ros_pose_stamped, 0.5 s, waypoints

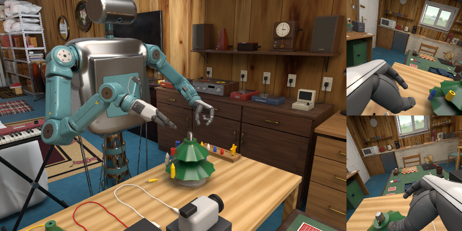R 519 -93 1063, 26 75 -61, 95 -33 0, 41, tips 16 8 124, 15 86 125, 6 43 74. L 451 195 976, 38 -73 -57, -89 -46 0, 12, tips 15 -27 124, 15 -66 125, 6 -43 74. Base. Camera 1116 -676 1345, -67 68 -29, 72 70 -2
right_pose: {position: {x: 0.5188, y: -0.0928, z: 1.0633}, orientation: {x: -0.732, y: -0.521, z: -0.357, w: 0.257}}
right_gripper: {position: 0.0414}
right_thumb: {thumb_x: 0.0156, thumb_y: 0.0081, thumb_z: 0.1244}
right_index: {index_x: 0.0152, index_y: 0.0855, index_z: 0.1255}
right_middle: {middle_x: 0.0060, middle_y: 0.0435, middle_z: 0.0741}
left_pose: {position: {x: 0.4515, y: 0.1955, z: 0.9761}, orientation: {x: 0.759, y: -0.460, z: 0.395, w: 0.238}}
left_gripper: {position: 0.0122}
left_thumb: {thumb_x: 0.0151, thumb_y: -0.0273, thumb_z: 0.1241}
left_index: {index_x: 0.0150, index_y: -0.0660, index_z: 0.1249}
left_middle: {middle_x: 0.0065, middle_y: -0.0431, middle_z: 0.0737}
base: {forward: 0.0000, left: 0.0000, turn_left: 0.000}

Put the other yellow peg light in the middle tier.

right_pose: {position: {x: 0.4764, y: -0.1859, z: 0.9830}, orientation: {x: -0.736, y: -0.495, z: -0.383, w: 0.257}}
right_gripper: {position: 0.0417}
right_thumb: {thumb_x: 0.0155, thumb_y: 0.0082, thumb_z: 0.1244}
right_index: {index_x: 0.0152, index_y: 0.0856, index_z: 0.1255}
right_middle: {middle_x: 0.0060, middle_y: 0.0435, middle_z: 0.0735}
left_pose: {position: {x: 0.3910, y: 0.2605, z: 0.8828}, orientation: {x: 0.809, y: -0.366, z: 0.418, w: 0.190}}
left_gripper: {position: 0.0126}
left_thumb: {thumb_x: 0.0152, thumb_y: -0.0276, thumb_z: 0.1241}
left_index: {index_x: 0.0153, index_y: -0.0653, index_z: 0.1249}
left_middle: {middle_x: 0.0063, middle_y: -0.0432, middle_z: 0.0737}
